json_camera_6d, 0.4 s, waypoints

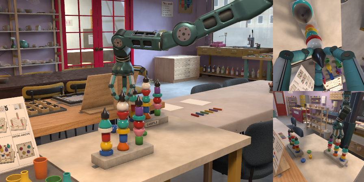R -59 25 1350, -2 100 -7, -11 -7 -99, 27, tips 0 -22 151, 19 11 152, -19 11 152. Base. Camera 549, -1 -98 -19
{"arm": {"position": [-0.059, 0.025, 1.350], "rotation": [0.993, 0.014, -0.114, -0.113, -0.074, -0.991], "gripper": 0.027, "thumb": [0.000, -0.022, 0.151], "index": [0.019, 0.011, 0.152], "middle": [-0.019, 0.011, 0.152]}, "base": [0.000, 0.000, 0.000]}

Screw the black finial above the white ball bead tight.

{"arm": {"position": [-0.058, 0.024, 1.348], "rotation": [0.559, 0.149, -0.816, -0.803, -0.147, -0.577], "gripper": 0.012, "thumb": [0.000, 0.006, 0.134], "index": [-0.018, -0.010, 0.123], "middle": [0.018, -0.010, 0.122]}, "base": [0.000, 0.000, 0.000]}
